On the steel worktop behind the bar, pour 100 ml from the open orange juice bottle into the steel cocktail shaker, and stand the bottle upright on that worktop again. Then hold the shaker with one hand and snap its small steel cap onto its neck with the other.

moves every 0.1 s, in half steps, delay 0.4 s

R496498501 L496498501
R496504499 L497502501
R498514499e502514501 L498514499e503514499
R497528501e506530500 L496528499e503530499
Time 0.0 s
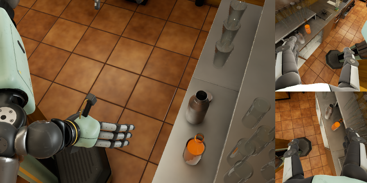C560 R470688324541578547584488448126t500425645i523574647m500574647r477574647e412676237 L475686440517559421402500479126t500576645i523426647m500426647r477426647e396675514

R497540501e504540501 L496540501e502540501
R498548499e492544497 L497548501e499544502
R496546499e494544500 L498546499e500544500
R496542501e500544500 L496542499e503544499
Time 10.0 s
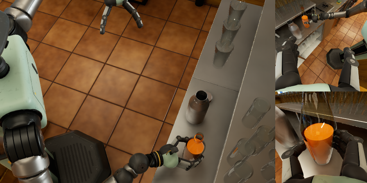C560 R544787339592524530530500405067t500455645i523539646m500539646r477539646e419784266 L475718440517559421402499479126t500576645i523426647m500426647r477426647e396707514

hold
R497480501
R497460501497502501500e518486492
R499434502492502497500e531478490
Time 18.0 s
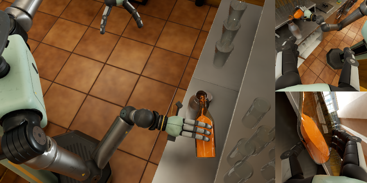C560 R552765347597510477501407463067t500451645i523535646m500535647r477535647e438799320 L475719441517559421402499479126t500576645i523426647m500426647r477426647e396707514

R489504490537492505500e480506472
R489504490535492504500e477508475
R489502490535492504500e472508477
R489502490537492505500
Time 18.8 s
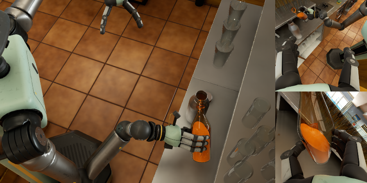C560 R548768343597524499514440422067t500451645i523535646m500535647r477536647e427803311 L475718440517559421402499479126t500576645i523426647m500426647r477426647e396707514

R488508491535492504500e475508527
R489510490537492505500e484506526
R489514490537490505500e491504518
R488522491537490505500e493502508
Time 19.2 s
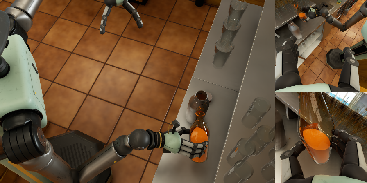C560 R547771341596527510520460411067t500451645i523535646m500536647r477536647e418805314 L475719440517559421402499479126t500576645i523426647m500426647r477426647e396707514

R490532492535492504500e487502502
R493546495522494504500e478504503
R495556496e473504505
R496542499502500501500e481504506
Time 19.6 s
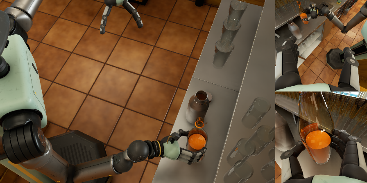C560 R544775339594526524528489405067t500451645i523536646m500536647r477536647e414806318 L475719440517559421402499479126t500576645i523426647m500426647r477426647e396707514

R496520499
hold
hold
R498502499
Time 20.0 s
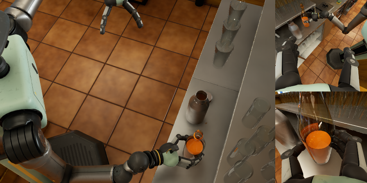C560 R544786338592525529530499405067t500451645i523536646m500536647r477536647e409807319 L475718440517559421402499479126t500576645i523426647m500426647r477426647e396707514

hold
hold
Li500495498r500495498
Li500487494r500487494
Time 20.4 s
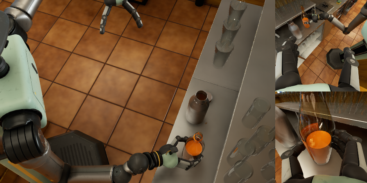C560 R544787338593524529530500405067t500451645i523536646m500536647r477536647e409807319 L475718441517559421402500479126t500576645i523426647m500426647r477426647e396707514

Li500481490r500481490
Li500484491r500484491
Li500487491r500487491
Li500488491r500488491
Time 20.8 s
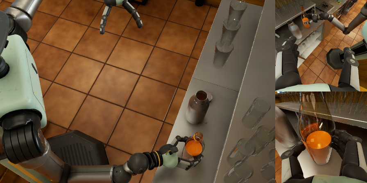C560 R544787338593524529530500405067t500451645i523536646m500536647r477536647e409807319 L475719441517559421402500479126t500576645i523424646m500426647r477424646e396707514

hold
hold
R498496499
hold
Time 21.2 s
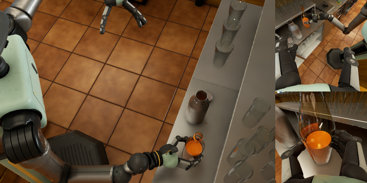C560 R544787338593524529530500405067t500451645i523536646m500536647r477536647e409807319 L475719441517559421402499479126t500576645i523405635m500426647r477405635e396707514

hold
hold
hold
hold
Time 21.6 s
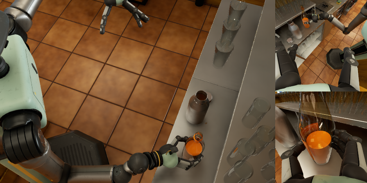C560 R544787338592525529530500405067t500451645i523536646m500536647r477536647e409807319 L475719441517559421402499479126t500576645i523398629m500426647r477398629e396707514

hold
hold
Rt500527496i500488498m500488498r500488498 L501500498
R498498499t500513499i500494499m500494499r500494499 L515512495502494501500t500496500m500504500
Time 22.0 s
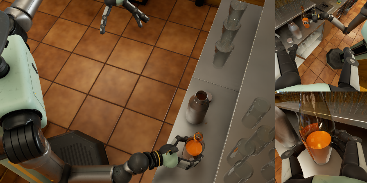C560 R544787338592525529530500405067t500451645i523536646m500536647r477536647e409807319 L475718440517559421402499479126t500576645i523398629m500426647r477398629e396707514

Rt500499500i500500501m500500501r500500501 L531526490502488501500t500493500m500508500
Ri500501500m500501500r500501500 L548538485503482503500t500490500m500510500
Rt500499500 L559546483505478504500t500489500m500510500
Ri500500499r500500499 L566550481505476504500t500491500m500510500
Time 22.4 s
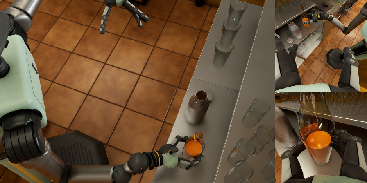C560 R544787338592525529530500405067t500452645i523536646m500536647r477536647e409807319 L476719440517559421402500478126t500575645i523398629m500426647r477398629e397708514

Rt500499500i500501500m500501500r500501500 L566550481505474504500t500492500m500511500
Rt500495500i500506500m500506500r500506500 L564550481506474502500t500494500m500511500
Rt500490500i500513500m500513500r500512500 L564550481504476501500t500494499m500511500
Rt500489500i500515500m500515500r500515500 L566550481504476501500t500494499m500509500
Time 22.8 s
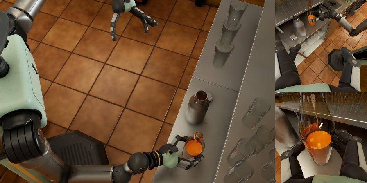C560 R544787338592525529530500405071t500449645i523538647m500538647r477538647e409807319 L490730437528562427407497463106t500563646i523398629m500439647r477398629e403711512

R495500496t500500501i500503500m500503500r500503500 L568550482506474502500t500493499m500504500e539508476
R481502493t500501500i500501500m500501500r500502500 L568552482505474504500t500492500m500504500
R464504487t500499500i500502500m500502500r500503500 L566550481505474504500t500496500m500501500
R439502480t500494500i500508500m500508500r500508500 L566550481506474502500i500501501m500511499r500501501e550526463
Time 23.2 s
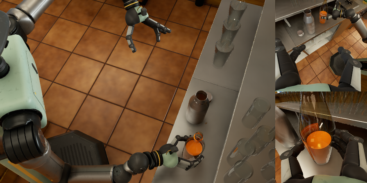C560 R544786338593525529530500405089t500442645i523549647m500549647r477548647e409807319 L505741434539565435416497446086t500556645i523398629m500452647r477398629e411716508

R419500477t500490500i500510500m500510500r500509500 L566550481506474502500t500502500i500500499m500501500r500500499e555540454
R412498492501498498500t500494500 L566550483506476502500t500498500e558546446
R415498512501496498500t500498500 L568552482506474502500i500499499m500497500r500499499e555542441
R446500551500496500500t500501500 L568550482505474504500t500495500i500496496m500498500r500496496e550536437
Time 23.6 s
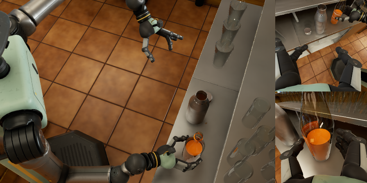C560 R536787336593525529530500405093t500441645i523552647m500552647r477553647e402808317 L521753430548569446428496431077t500551645i523398629m500456647r477398629e421719500

R476498583500494500500t500502500 L568550482505474504500i500496496r500496496e550528433
R496498600500494500500t500503500 L569552485506474502500e547528430
R504498601500494500500e504500542 L569550485506476502500i500496497r500496497e543534422
R506498602500494500500e513502505 L569550480506476502500e543536411
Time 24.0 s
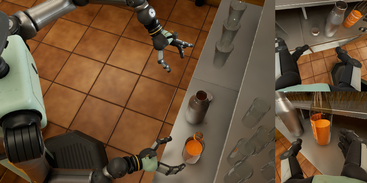C560 R521787337592524530531499405106t500436645i523559647m500559647r477558647e385806320 L534763427554572456440497420076t500550645i523400632m500457647r477400632e432727488

R511498593500494500500e526504499 L566548477506478502500i500497497r500497497e538530407
R527498580500494500500e548506509 L558546476504482501500i500499499r500499499e530524411
R543498564e558506521 L545544480502486501500e521516423
R542498543 L531534484
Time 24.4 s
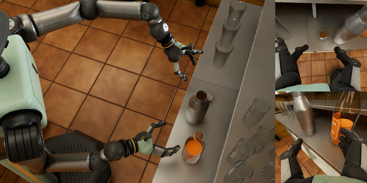C560 R521787361591524535536500407103t500439645i523559647m500559647r477558647e385806330 L552776424559575471457498410073t500547645i523398630m500456647r477398630e442734471

R532498522 L516522486
R514498507 L505508493
R502496501
hold
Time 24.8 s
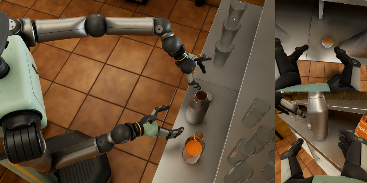C560 R529787375590524537538500408103t500439645i523559647m500559647r477559647e395807333 L562787419560577478467499406073t500547645i523397629m500456647r477397629e447737455

hold
hold
hold
L494496500
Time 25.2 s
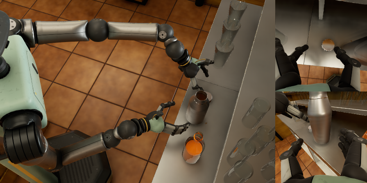C560 R531787376590524537538500408103t500439645i523559647m500559647r477558647e397807334 L563788418561576478467500406073t500547645i523397629m500456647r477397629e447737453

hold
hold
hold
R512502507
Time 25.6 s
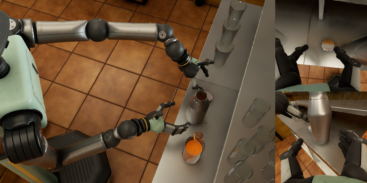C560 R531787376590524537538500408103t500439645i523559647m500559647r477559647e397807334 L563788418561576478467500406073t500547645i523397629m500456647r477397629e447738454

R529504515
R548506521
R557508525
R557506525
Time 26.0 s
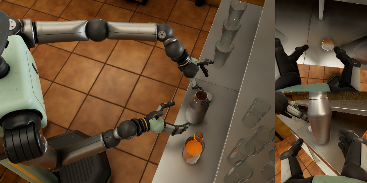C560 R532787377590524537538500408103t500439645i523559647m500559647r477558647e399807335 L563788418561576478467500406073t500547645i523397629m500456647r477397629e447738454

R549504522t500501500i500499500
R543502517t500505500i500496500m500497500r500497500
R531502513
R516500508i500496500m500497500
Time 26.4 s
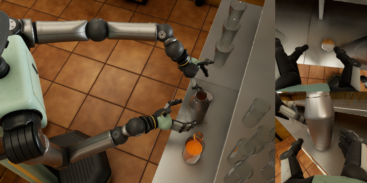C560 R543789381590524537538500408103t500439645i523559647m500559647r477558647e409806338 L563788418561576478467500406073t500547645i523397629m500456647r477397629e447738454

Rt500503500i500497500m500496500r500497500
Rt500499500i500499500m500501500r500501500
Rt500506501i500496500m500497500r500497500
Rt500501500i500498500m500499500r500499500
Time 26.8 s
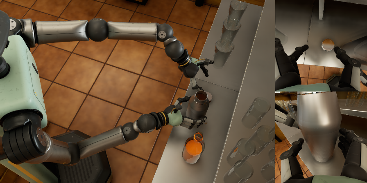C560 R552790385590524537538500408096t500443645i523556647m500557647r477556647e416804341 L563788418561576478467500406073t500547645i523397629m500456647r477397629e447738454

Rt500504500i500495500m500495500r500495500
Rt500505500i500493500m500492500r500493500
Rt500509500i500490500m500489500r500490500
Rt500509500i500488500m500489500r500490500
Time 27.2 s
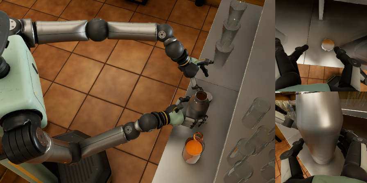C560 R552790385590524537538500408092t500445646i523553647m500555647r477554647e416804341 L563788418561576478467500406073t500547645i523397629m500456647r477397629e447738454

Rt500508500i500501500m500489500r500489500
Rt500501500i500499500m500499500r500500499
Rt500511500i500495500m500496500r500497500
Rt500521498i500489499m500492499r500493499
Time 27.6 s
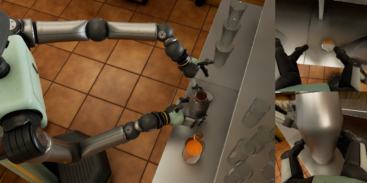C560 R552790385590524537538500408079t500450646i523546647m500547647r477547647e416804341 L563788418561576478467500406073t500547645i523397629m500456647r477397629e447738454

Rt500522498i500488499m500490499r500490500
Rt500525497i500484499m500485499r500486499
Rm500485499
Rr500486499
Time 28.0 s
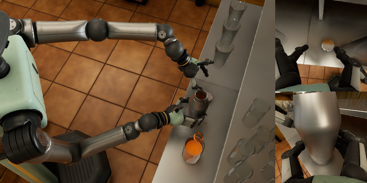C560 R552790385590524537538500408076t500451646i523545647m500545647r477545647e416804341 L563788418561576478467500406073t500547645i523397629m500456647r477397629e447738454

hold
hold
hold
hold
